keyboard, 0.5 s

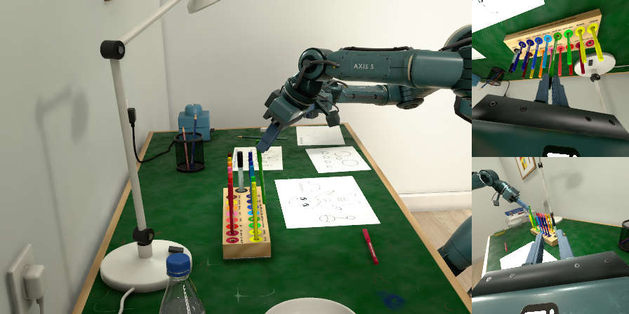R 139 416 1565, -57 0 -82, -82 1 57, 26. L 43 390 1190, -51 83 22, -46 -5 -89, 8. Base. Camera 594, -1 33 94, 100 4 0

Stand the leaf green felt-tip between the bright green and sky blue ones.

L> a6 f10 s10 i4 q3 j3 x8
